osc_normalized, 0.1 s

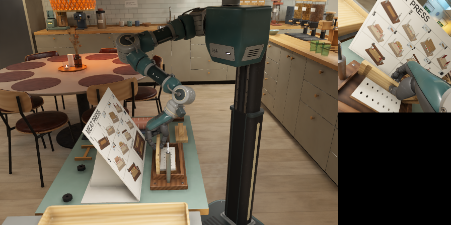R 414 8 83, 0 1 -100, 85 -53 -1, 8, tips 15 33 124, 24 56 125, 5 55 124, -10 43 56, -22 42 51. Base. Camera 913 835 622, -52 -77 -38, -82 57 -2

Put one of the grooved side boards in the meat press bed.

[0.000, 0.000, 0.000, 0.000, 0.000, 0.000, 0.87, 0.000, -0.025, 0.006, 0.000, 0.013, 0.007, 0.000, 0.019, 0.006, 0.000, 0.000, 0.000, 0.000, 0.000, 0.000, 0.000, 0.000, 0.000]
